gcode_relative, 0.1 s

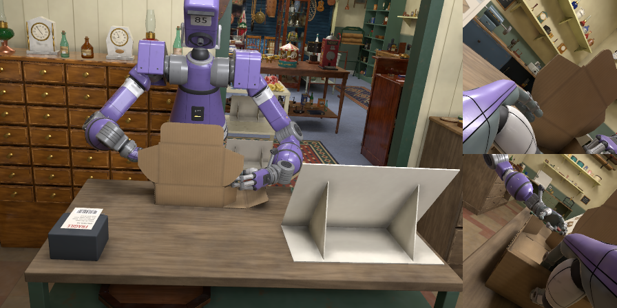R 454 -120 49, 2 27 -96, 6 96 27, 5, tips 15 40 123, 23 59 125, 6 60 124, -10 44 57. L 463 127 80, -3 -100 -8, -99 4 -12, 66, tips 18 -6 125, 21 -87 126, 4 -87 125, -10 -41 64. Base. Camera 1776 22 630, -94 7 -33, 5 100 7

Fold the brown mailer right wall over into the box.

T1 G91 G1 X0.0 Y-0.2 Z-2.1 A-0.8 B-0.1 C0.0 S0.0
T1 M100 (thumb) 0.0 -0.8 1.2
T1 M100 (middle) -0.7 0.5 1.3
T2 G91 G1 X0.0 Y0.0 Z0.0 A0.0 B0.0 C0.0 S71.5
